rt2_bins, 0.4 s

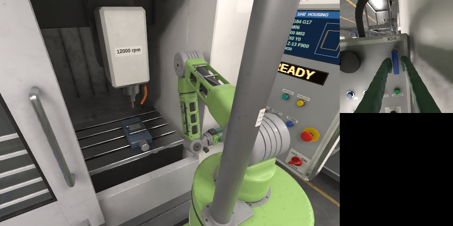R 384 -352 1014, 0 -100 0, 100 0 -5, 29. Camera -162 378 1596, 76 -39 -51, -46 -89 0

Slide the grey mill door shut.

0 126 144 128 128 129 128 174
